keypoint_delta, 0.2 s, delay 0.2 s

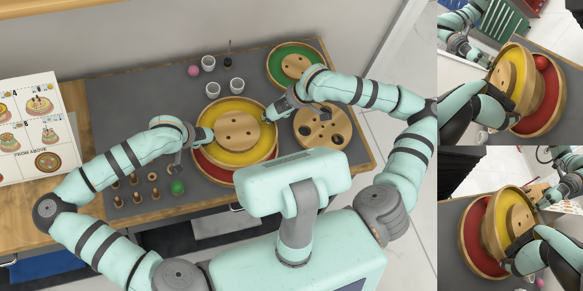R 204 1110 638, 2 96 27, -93 11 -36, 0, tips 13 33 104, 17 44 105, 5 43 105. L 7 1111 558, -9 97 22, -92 0 -39, 0, tips 14 -33 104, 17 -44 105, 7 -45 106. Base. Camera 1226, 4 89 45, 100 -5 0

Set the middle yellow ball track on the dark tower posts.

R503517496497498508497498509t504523488i500486493m499487492 L502517497497498508497498508t504475487i499513494m496515492 B500500500
